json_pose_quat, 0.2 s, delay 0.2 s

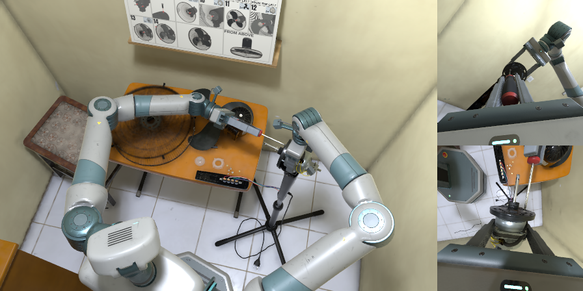R 640 -181 984, 0 -2 -100, 100 -2 0, 81. L 668 -15 984, 1 -100 2, -57 1 82, 30. Base. Camera 37 -262 2259, 36 24 -90, 50 -87 -3
{"right": {"position": [0.640, -0.181, 0.984], "rotation": [0.007, 0.713, 0.701, -0.007], "gripper": 0.081}, "left": {"position": [0.668, -0.015, 0.984], "rotation": [0.681, 0.669, -0.204, 0.217], "gripper": 0.030}, "base": [0.000, 0.000, 0.000]}

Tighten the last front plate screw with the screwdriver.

{"right": {"rotation": [0.007, 0.713, 0.701, -0.006], "gripper": 0.071}, "left": {"position": [0.668, -0.022, 0.984], "rotation": [0.659, 0.645, -0.266, 0.279], "gripper": 0.020}}
